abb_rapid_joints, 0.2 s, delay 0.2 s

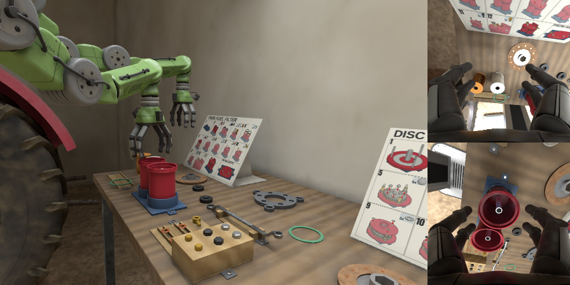R joints -39 -10 59 58 128 135 148, 415 67 957, 2 -1 -100, 94 34 2, 93, tips 19 -54 147, 18 54 147, -18 54 146, -18 -54 146. L joints 10 32 48 20 43 -124 129, 641 293 1030, 0 0 -100, 9 -100 0, 92, tips 18 54 147, 18 -54 147, -18 -53 147, -18 54 146. Torso joints 818. Base. Camera 126 -743 1109, 55 83 -14, 84 -55 2
T_ROB_R: MoveAbsJ [-39.2,-10.4,59.1,58.4,128.1,135.2,148.3], vmax, fine, tool0;
T_ROB_R: g_MoveTo 92.7;
T_ROB_R: Set_thumb [18.5,-54.3,146.6];
T_ROB_R: Set_index [18.4,54.4,146.7];
T_ROB_R: Set_middle [-18.4,54.1,146.4];
T_ROB_R: Set_ring [-18.4,-53.8,146.3];
T_ROB_L: MoveAbsJ [9.7,31.6,48.4,19.8,43.5,-124.0,128.9], vmax, fine, tool0;
T_ROB_L: g_MoveTo 92.2;
T_ROB_L: Set_thumb [18.3,54.3,146.7];
T_ROB_L: Set_index [18.4,-53.9,146.5];
T_ROB_L: Set_middle [-18.4,-53.5,146.7];
T_ROB_L: Set_ring [-18.4,54.1,146.4];
Set_torso [817.7];
Set_base [0.0,0.0,0.0];

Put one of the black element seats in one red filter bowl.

T_ROB_R: MoveAbsJ [-38.1,-11.5,60.3,58.7,127.3,136.4,147.2], vmax, fine, tool0;
T_ROB_R: g_MoveTo 92.3;
T_ROB_R: Set_thumb [18.8,-54.7,146.9];
T_ROB_R: Set_index [18.4,54.1,146.8];
T_ROB_R: Set_middle [-18.4,54.0,146.5];
T_ROB_R: Set_ring [-18.4,-54.2,146.3];
T_ROB_L: MoveAbsJ [9.1,30.5,48.9,20.2,43.2,-123.7,129.3], vmax, fine, tool0;
T_ROB_L: g_MoveTo 87.8;
T_ROB_L: Set_thumb [18.3,51.3,146.7];
T_ROB_L: Set_index [18.4,-49.9,146.5];
T_ROB_L: Set_middle [-18.4,-50.0,146.7];
T_ROB_L: Set_ring [-18.4,50.1,146.3];
Set_base [0.1,0.1,0.0];
